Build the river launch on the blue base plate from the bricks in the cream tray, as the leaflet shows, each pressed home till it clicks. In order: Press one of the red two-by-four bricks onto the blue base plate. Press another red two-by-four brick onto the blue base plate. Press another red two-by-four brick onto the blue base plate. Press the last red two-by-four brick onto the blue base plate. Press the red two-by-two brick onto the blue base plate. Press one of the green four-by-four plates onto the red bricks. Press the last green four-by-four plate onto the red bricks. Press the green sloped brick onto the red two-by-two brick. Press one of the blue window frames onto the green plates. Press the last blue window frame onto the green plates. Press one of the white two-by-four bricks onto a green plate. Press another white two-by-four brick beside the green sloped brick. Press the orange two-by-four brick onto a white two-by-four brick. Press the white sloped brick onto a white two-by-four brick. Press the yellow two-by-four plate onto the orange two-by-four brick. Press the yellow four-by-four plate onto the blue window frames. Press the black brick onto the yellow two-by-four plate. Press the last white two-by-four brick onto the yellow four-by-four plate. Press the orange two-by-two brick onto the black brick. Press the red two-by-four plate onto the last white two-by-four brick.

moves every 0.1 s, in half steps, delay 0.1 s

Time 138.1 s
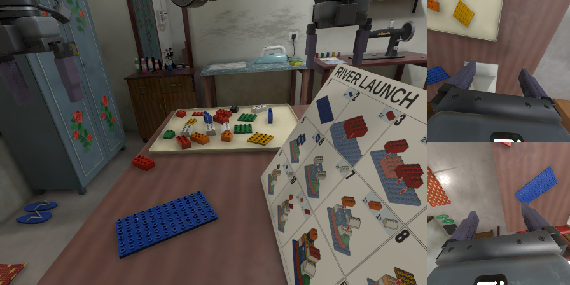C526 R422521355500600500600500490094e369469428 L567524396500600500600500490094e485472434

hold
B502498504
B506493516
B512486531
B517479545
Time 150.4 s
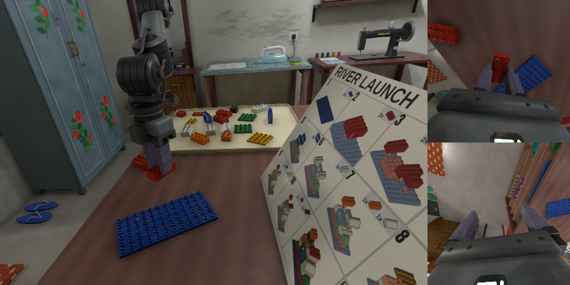C526 R378534347500600500593500536094e320482416 L461570366500600501579500438030e454484452

L502506436498538500500
L502506438498536502500
L504508438500534502500
L501508444500532500500
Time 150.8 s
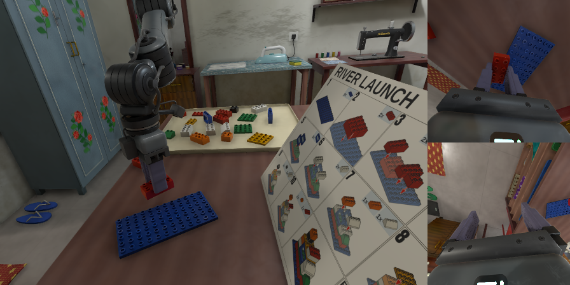C526 R378534347500600500593500536094e320482416 L462571352500600500558500419030e459485438

L502508454500526500500
L502510470500518500500
L500512482500510500500
L499510492500504500500
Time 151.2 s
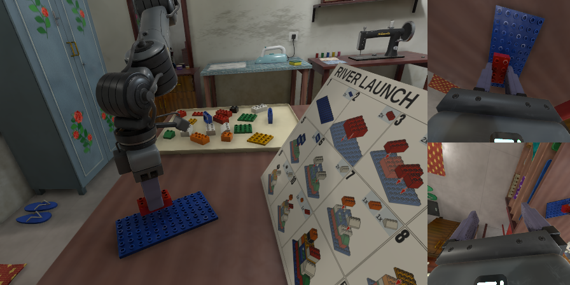C526 R378534347500600500593500536094e320482416 L462574343500600500543500410030e462483425

L498508498
hold
L500504502
hold
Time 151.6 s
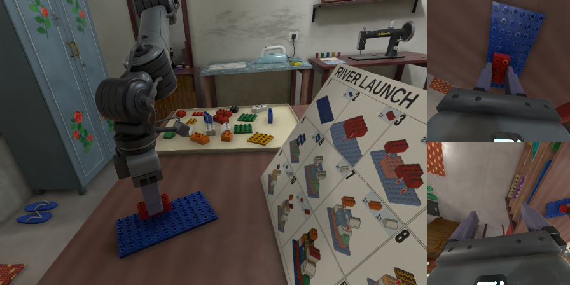C526 R378534347500600500593500536094e320482416 L462575343500600500542500409030e463483423

hold
hold
L500504498
L499510496
L499512496
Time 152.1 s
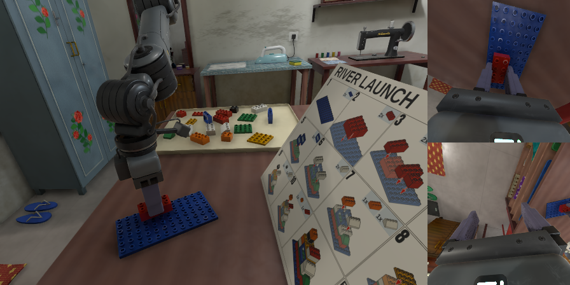C526 R378534347500600500593500536094e320482416 L462576343500600500542500409030e463483423

L500510498
L500508500
L500508500
L500512502
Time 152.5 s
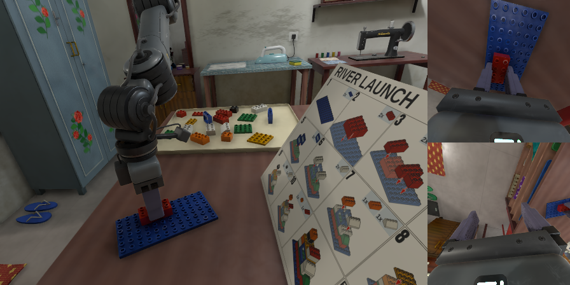C526 R378534347500600500593500536094e320482416 L462578342500600500542500409030e463483421

L499518504
L499524506
L499530506
L499526506
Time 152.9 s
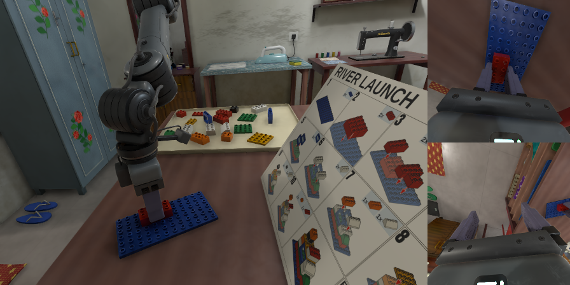C526 R378534347500600500593500536094e320481416 L462579342500600500542501409030e463482421

hold
hold
L500512502
L500504500500498500510
L500500500500498500509
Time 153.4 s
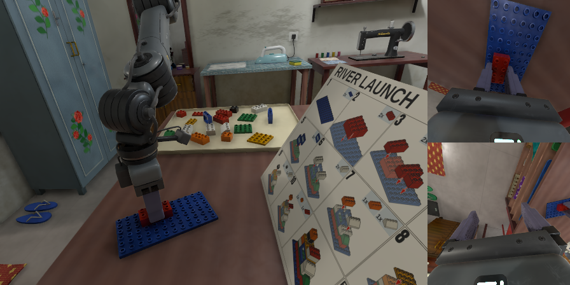C526 R378534347500600500593500536094e320482416 L462579342500600500542500409030e463483421

hold
hold
hold
hold
L500498500
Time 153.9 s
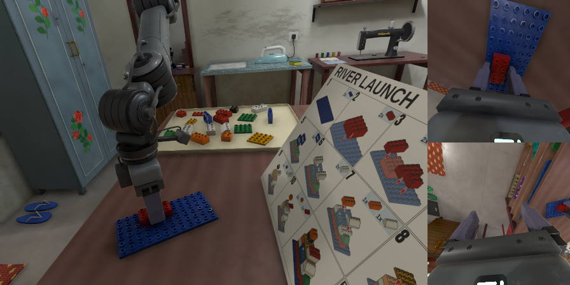C526 R378534347500600500593500536094e320482416 L462579342500600500543500410039e463483421

L500490500
L502478502
L504460517
L510446534
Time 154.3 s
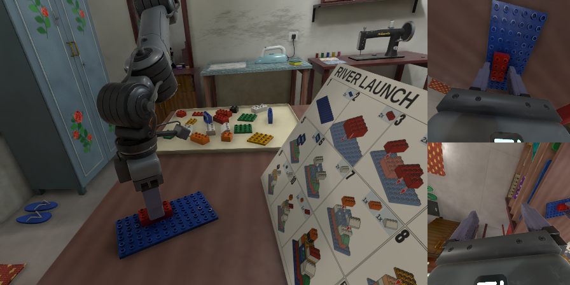C526 R378534347500600500593500536094e320482416 L462576343500600500543500410039e463483422

L520452565500498500500
L527466588500496500536
L529482603500496500500e481500600
L529492605500496500500e481494598
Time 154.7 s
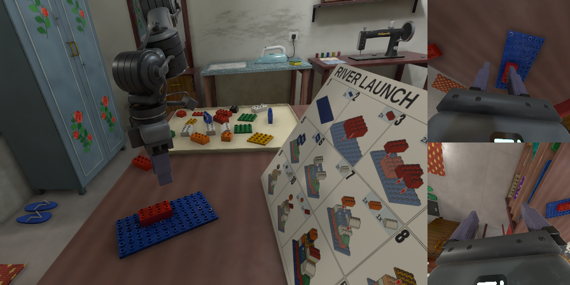C526 R378534347500600500593500536094e320482416 L466566358500600500545500411039e461485439

L529498607500496500500
L531500607502496500500
L531500605502496500500
L529500603500496500500
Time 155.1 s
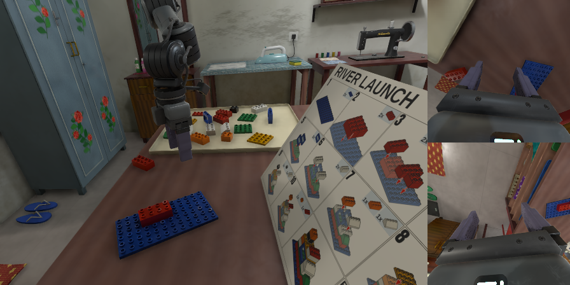C526 R378534347500600500593500536094e320482416 L473565381500600500547500412074e458482460

L529498605500496500500
L529498605500496500500
L531500605500496500500e493462574
L531500603500496500500e493458568
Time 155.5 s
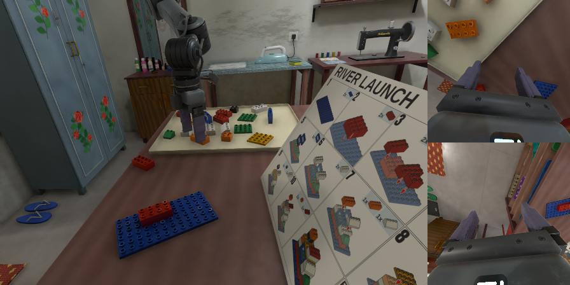C526 R378534347500600500593500536094e320482416 L480565404500600500550500413075e456475477

L529498603500496500500e496456566
L529498605502496500500e498452562
L529498605502496500500e499452558
L529498603500496500500e497450554
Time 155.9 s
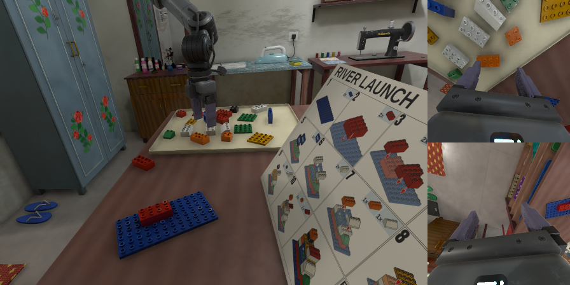C526 R378534347500600500593500536094e320482416 L486565428500600500553500415075e455465492

L529500603500496500500
L529500605500496500500
L531500605500496498500
L529504603500496500500
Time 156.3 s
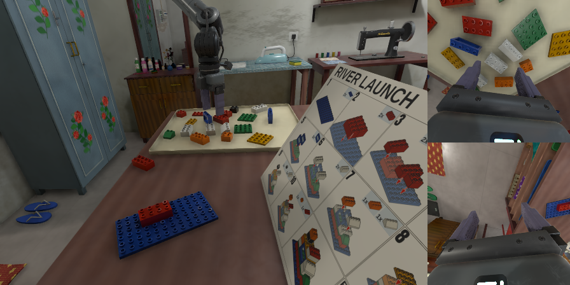C526 R378534347500600500593500536094e320482416 L493564450500600500555500417075e455455503

L525510590500496500500
L521514573e496486512
L512518548
L505520523500498500500
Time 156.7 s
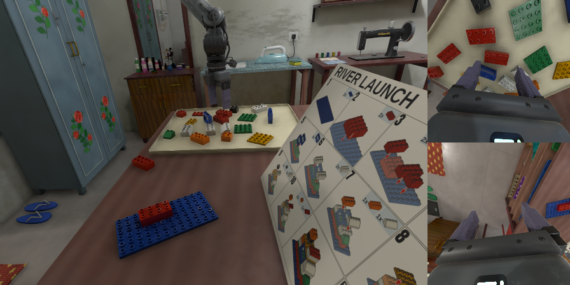C526 R378534347500600500593500536094e320482416 L498567469500600500557500418075e455448508

L503514506
L502508500
hold
hold
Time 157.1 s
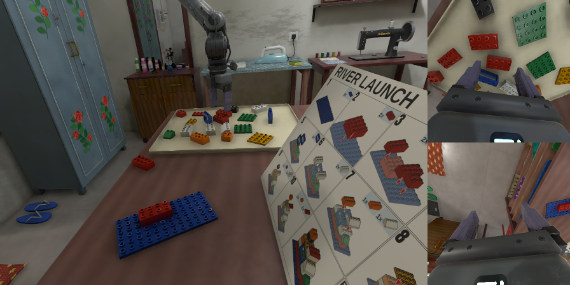C526 R378534347500600500593500536094e320482416 L499570470500600500558500418075e455449507

hold
L496510498
L493522495502498500500
L495534495
L500540498500498500500
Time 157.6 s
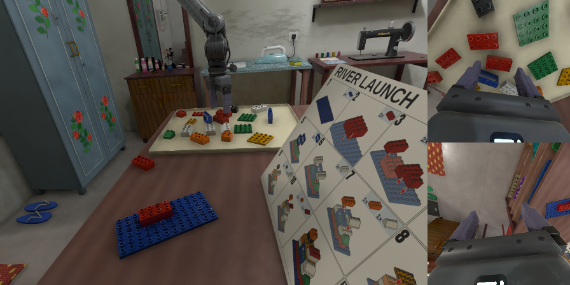C526 R378534347500600500593500536094e320482416 L498572470500600500558500419075e456450506

L500536500
L500528498
L500518500
L500508500
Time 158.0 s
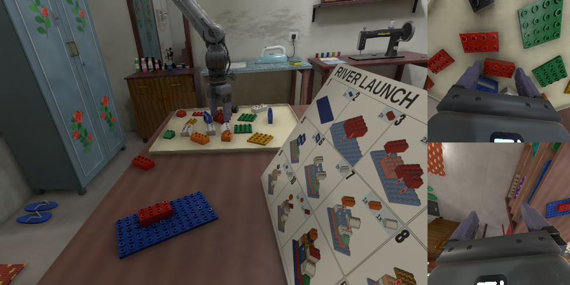C526 R378534347500600500593500536094e320482416 L498580470500600500559500419075e457455503

hold
hold
L500500500500500500476
hold
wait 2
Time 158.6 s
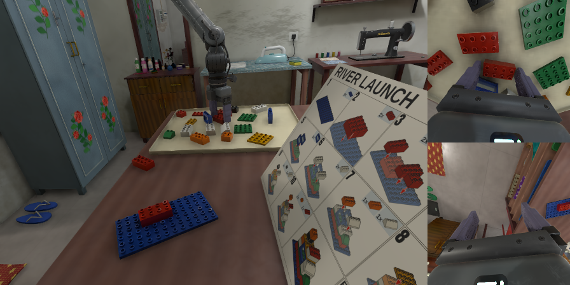C526 R378534347500600500593500536094e320482416 L498581470500600500559500419075e457455502

hold
hold
hold
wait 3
L500490500
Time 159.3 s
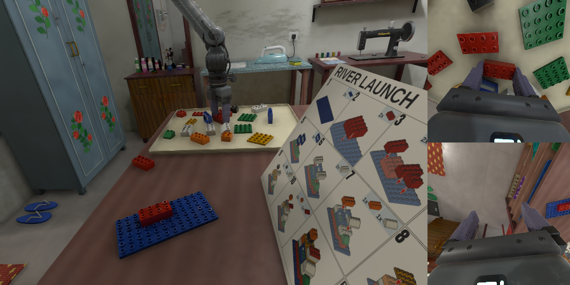C526 R378534347500600500593500536094e320482416 L498581470500600500559500419062e457455502

L500474500
L499452496500498500500
L496434485500496500500e481472522
L491430463500490500500
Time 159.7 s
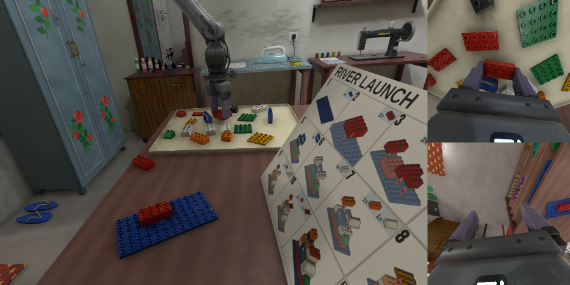C526 R378534347500600500593500536094e320482416 L498573469500600500560500420062e455450506

L486436438500482500500
L481456415500476500500
L477480400500472500500
L474498392500470500500
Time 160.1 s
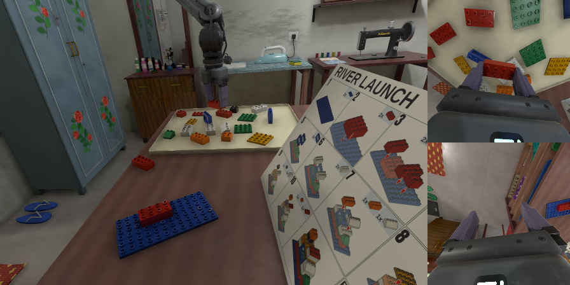C526 R378534347500600500593500536094e320482416 L495561457500600500569500427062e451451506

L476504392500468500500
L475508394498468500500e476562436
L475508394498470500500e474558432
L473508396500470500500
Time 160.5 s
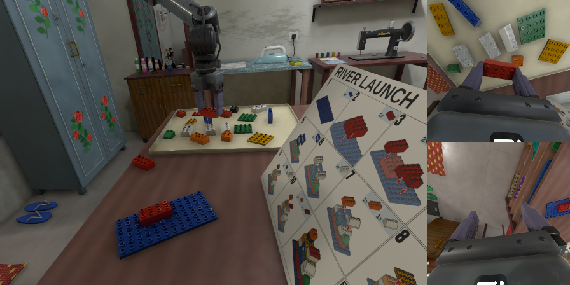C526 R378534347500600500593500536094e320482416 L489562431500600500586500448062e446467490

L477508396500470500500
L477508396500470500500
L475508396500470500500
L473508394500470500500
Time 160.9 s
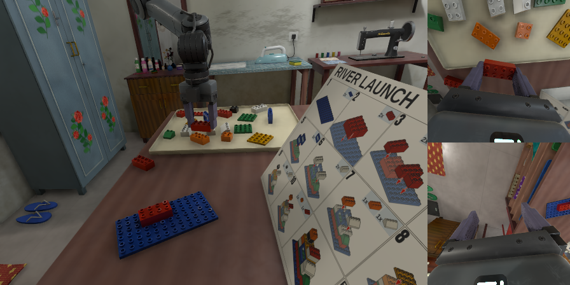C526 R378534347500600500593500536094e320482416 L484564411500600500594500467062e444475479

L475508396500470500500
L477508396500470500500
L477508396500470500500
L475508396498470500500
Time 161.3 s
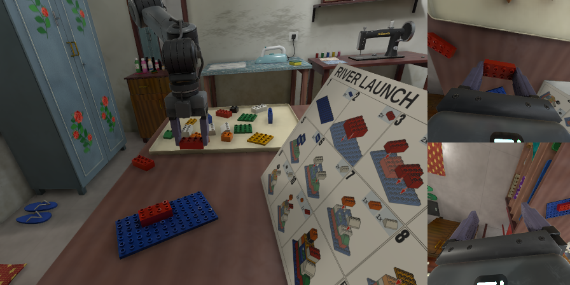C526 R378534347500600500593500536094e320482416 L478566387500600501599500490062e446481464

L475508396498470500500
L475506398500470500500
L475506396500470500500
L475508394500470500500
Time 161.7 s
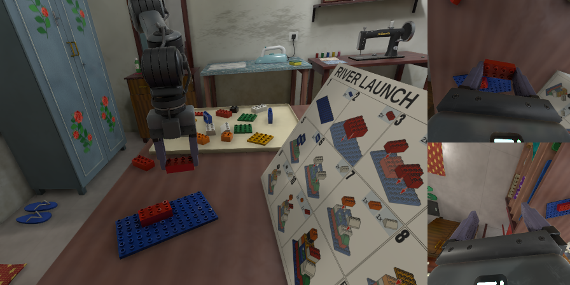C526 R378534347500600500593500536094e320482416 L473567364500600500599500513062e450485447

L477510398500470500500
L479510409498472498500
L481512425498478498500
L488514452500486500500
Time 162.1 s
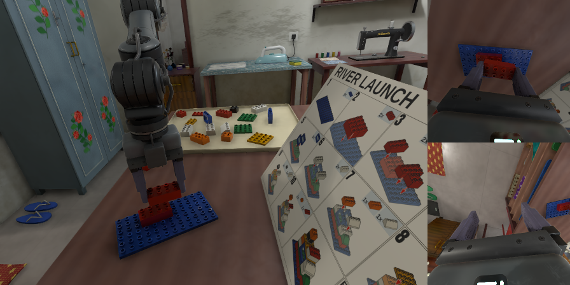C526 R378534346500600500593500536094e320482416 L467570342500600500594500535062e452485426

L491512473500492502500
L497510490
L500508498
L500506500
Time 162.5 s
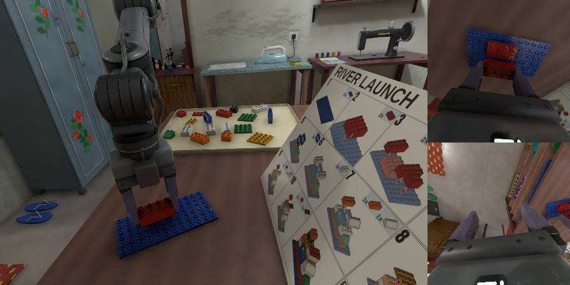C526 R378534347500600500593500536094e320482416 L465572335500600500591500542062e452483418

hold
hold
L500500500
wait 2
L502506500
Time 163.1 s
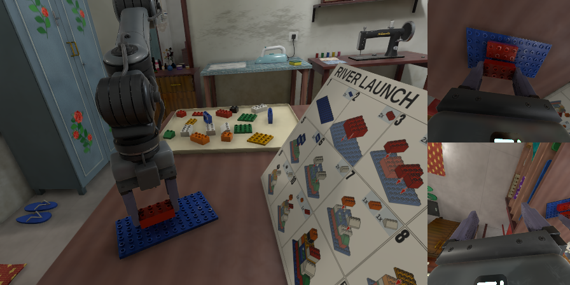C526 R378534347500600500593500536094e320482416 L465573335499600500591500542062e452483417

L502512498500498500500
L500516500
L498520502
L499520504
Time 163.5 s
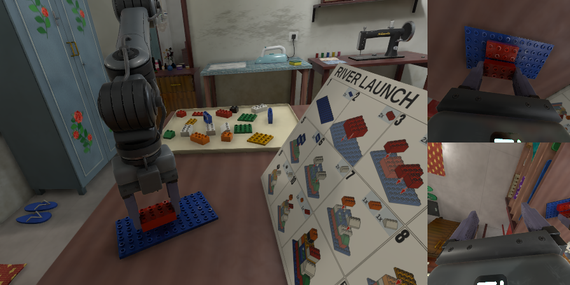C526 R378534347500600500593500536094e320482416 L466575334499600500590500543062e452483416

L500514502
L500510500
L500508500
L500512502
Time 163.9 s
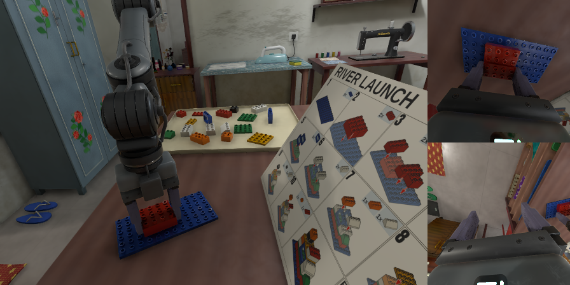C526 R378534347500600500593500536094e320482416 L465579335499600500590500543062e452482414

L499516504
L499522504
L499528506
hold
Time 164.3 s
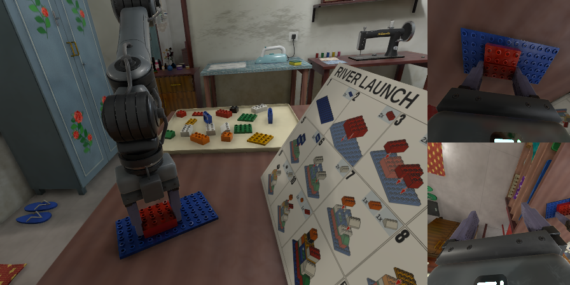C526 R378534347500600500593500536094e320481416 L465580335499600500590501543062e452482413

hold
hold
L499512504
L500502500500500498510
L500500500500500498509
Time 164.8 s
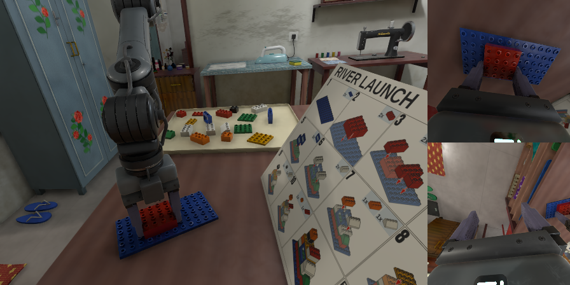C526 R378534347500600500593500536094e320482416 L465580335499600500590500543062e452482414

hold
R500500500
L502498500
L502488500
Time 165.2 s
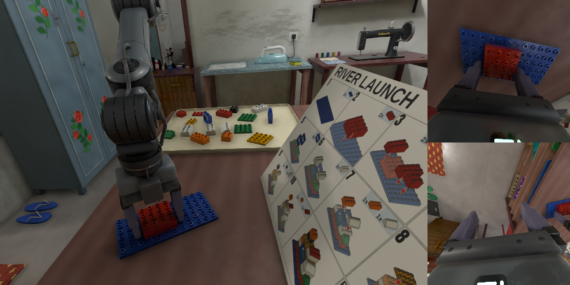C526 R378534347500600500593500536094e320482416 L465580335500600500590500543071e453482414

L500476502
L501456510500502500500
L505438521500506500500
L512440550500510500500
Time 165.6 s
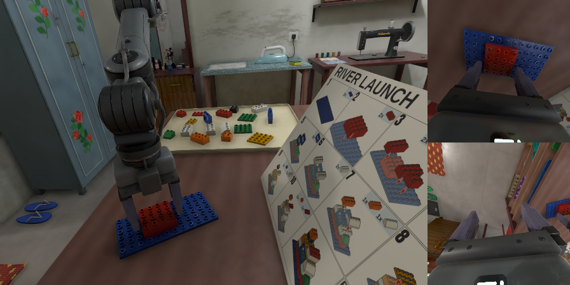C526 R378534347500600500593500536094e320482416 L465574336500600500591500542071e452483418

L518452577500516500504
L522474598500522500500
L525490604500522500500
L527500606502522500500
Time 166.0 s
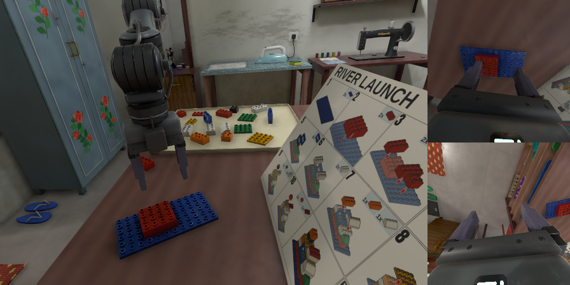C526 R378534347500600500593500536094e320482416 L469564351500600499595500531071e451485437

L526504608502524500500
L526506608500524500500
L525506606500524500500
L525504606502524500500
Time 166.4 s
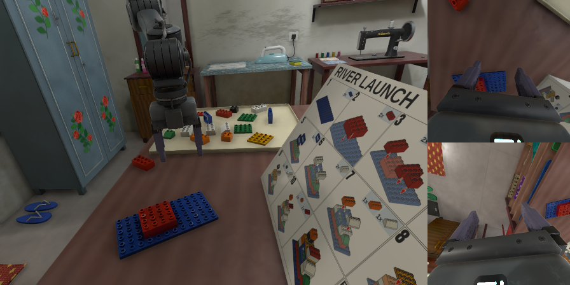C526 R378534347500600500593500536094e320482416 L475564374500600500599500514075e446483456

L525504604500522500500
L525506604500522500500
L525506606502522500500
L525504606500522500500
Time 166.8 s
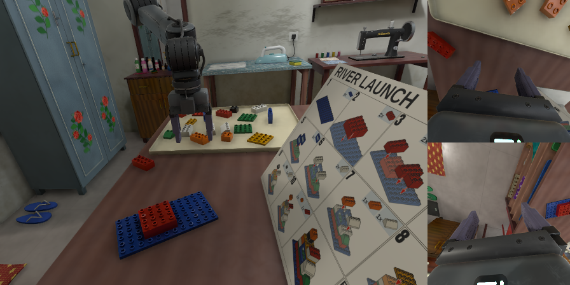C526 R378534347500600500593500536094e320482416 L481565398500600500600500496075e441478471

L525504606500524500500
L525506606500524500500
L525506604500522500500
L525504606502522500500
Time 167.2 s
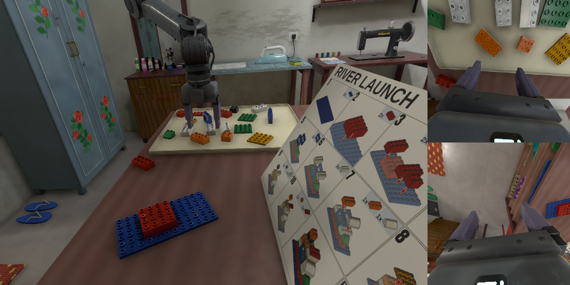C526 R378534347500600500593500536094e320482416 L486566421500600500598500478075e439472483

L525504606502524500500
L527506606500524500500
L525506606500522502500e518458547
L525504606500522502500e517458542
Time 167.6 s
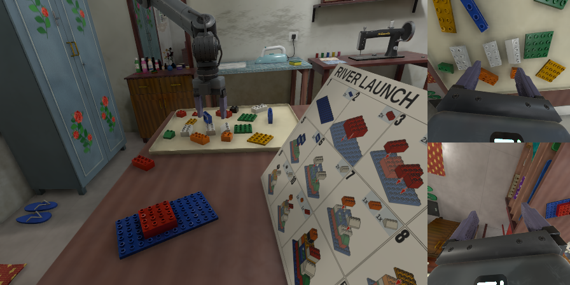C526 R378534347500600500593500536094e320482416 L492567444500600500592500461075e443462496

L525504604500524500500e519456541
L525506604500524500500
L523510604500522500500
L523516592500520500500
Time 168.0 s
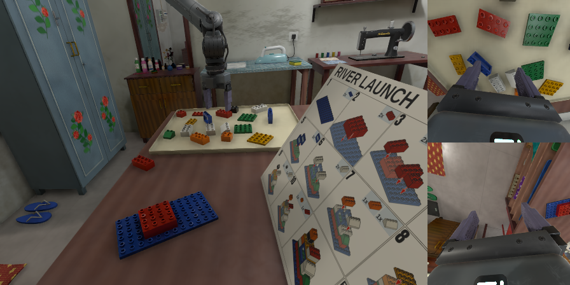C526 R378534347500600500593500536094e320482416 L497568468500600500584500445075e448453504

L519520575500516500500
L512520546500510498500
L503520523
L499514506500502500500
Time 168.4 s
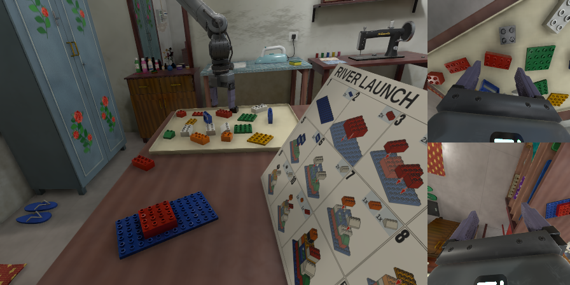C526 R378534347500600500593500536094e320482416 L502572484500600500576500435075e453449507

L500508502
L502502500
hold
hold
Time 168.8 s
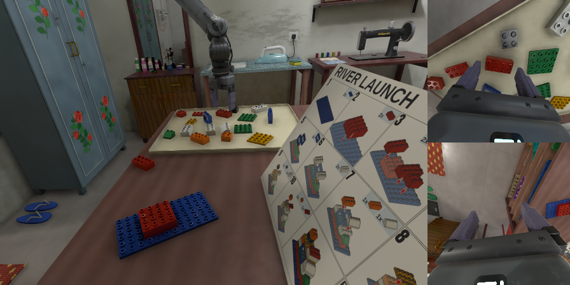C526 R378534347500600500593500536094e320482416 L502574485500600500576500435075e454450507

L500512500
L500522500
L500526498
L500524500
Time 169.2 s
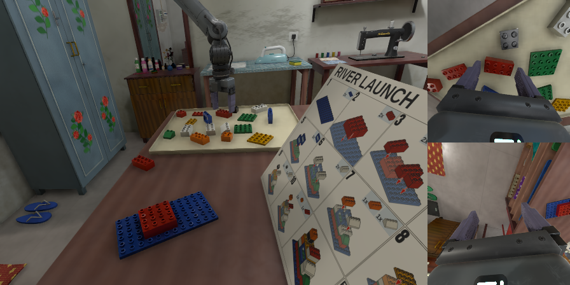C526 R378534347500600500593500536094e320482416 L502577485500600500576500435075e454451505

L500518500
L500510500
hold
hold
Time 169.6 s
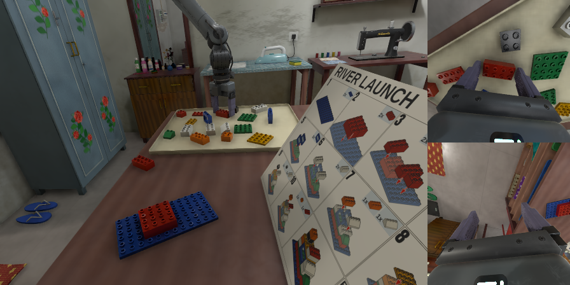C526 R378534347500600500593500536094e320482416 L502581485500600500576500435075e456454504

L500500500500500500476
hold
hold
hold
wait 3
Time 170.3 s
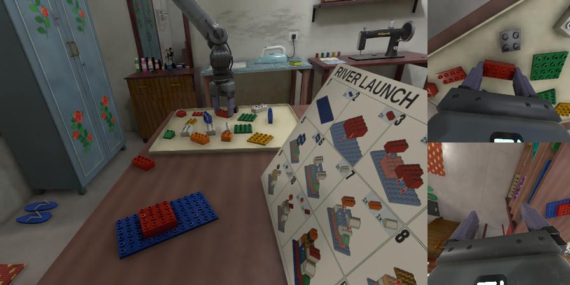C526 R378534347500600500593500536094e320482416 L502581485500600500576500435062e456454503

hold
L500490500
L498476500
L497456494e482478518
L494440483e477472523
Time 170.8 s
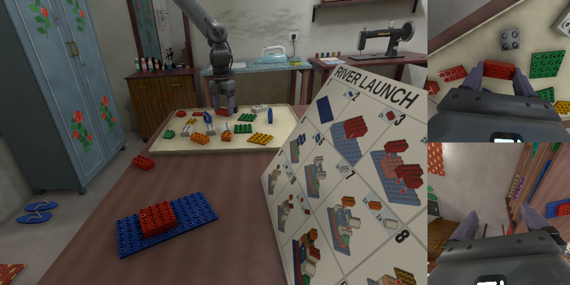C526 R378534347500600500593500536094e320482416 L502578485500600500576500435062e455452505

L487440460500504500500e477474519
L480448435500506500500
L473466414500506500500
L468486403500508500500
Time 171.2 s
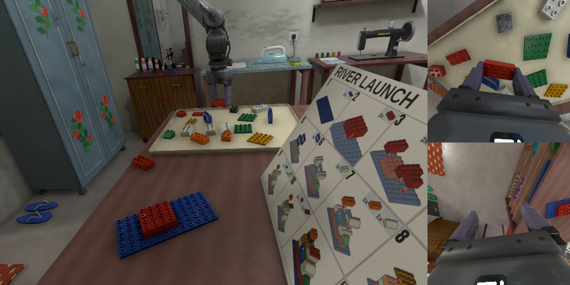C526 R378534347500600500593500536094e320481416 L499566476500600500574500433062e450447509

L467498399500508502500
L469502399500508502500
L469504399500508500500e498540467
L469506399500508500500e497544463
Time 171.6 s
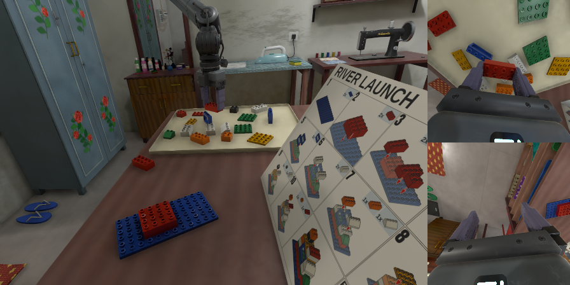C526 R378534347500600500593500536094e320481416 L492564455500600500570500429062e450453505

L466506401500508500500
L468504401500508500500
L470504401498508500500
L470504401498508500500
